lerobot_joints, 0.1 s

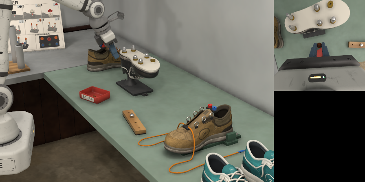R joints -29 7 112 0 37 -164, 515 256 194, 36 20 -91, 26 -96 -11, 16. Torso joints 339. Camera 371 -1527 777, 12 91 -39, 99 -14 -1
{"j1.pos": -29.5, "j2.pos": 7.1, "j3.pos": 111.5, "j4.pos": -0.4, "j5.pos": 36.8, "j6.pos": -163.8, "grip.pos": 14, "t1.pos": 338.5}

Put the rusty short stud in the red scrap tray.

{"j1.pos": -31.8, "j2.pos": 4.9, "j3.pos": 119.5, "j4.pos": 0.4, "j5.pos": 31.9, "j6.pos": -163.9, "grip.pos": 0, "t1.pos": 338.5}
